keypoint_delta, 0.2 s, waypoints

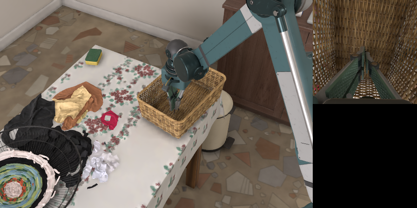R 54 1197 1107, 0 100 0, 84 0 -55, 1. Camera 1251, -2 73 68, 100 3 0

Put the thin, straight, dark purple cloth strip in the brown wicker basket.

R500515500466499522533500478
